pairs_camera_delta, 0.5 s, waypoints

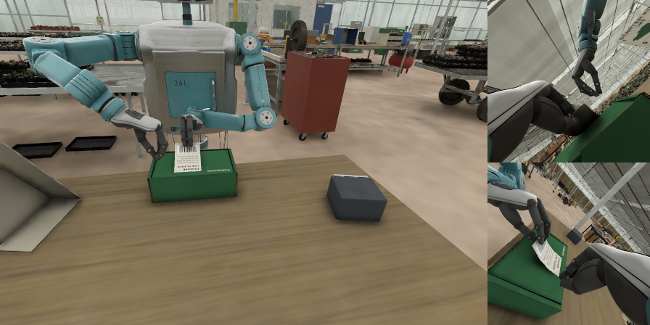R -240 -24 689, 14 86 48, 99 -10 -12, 0, tips 15 43 124, 22 52 126, 4 53 124. L -176 -58 781, 10 86 -50, -5 50 86, 0, tips 16 -40 124, 22 -51 125, 4 -50 125. Base. Camera 1287, 3 -87 -49

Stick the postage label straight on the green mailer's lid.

R: position x=+13 y=+2 z=+4 rotation rx=+0.0 ry=-0.4 rz=-0.2 thumb thumb_x=+0 thumb_y=+3 thumb_z=-1 index index_x=+0 index_y=-3 index_z=-1 middle middle_x=+0 middle_y=+0 middle_z=+0 | L: position x=+0 y=+2 z=+1 rotation rx=+0.1 ry=+0.0 rz=+0.0 thumb thumb_x=+1 thumb_y=-15 thumb_z=-6 index index_x=-1 index_y=+10 index_z=-4 middle middle_x=+1 middle_y=+7 middle_z=-4 | base forward=+0 left=+0 turn_left=+0.0
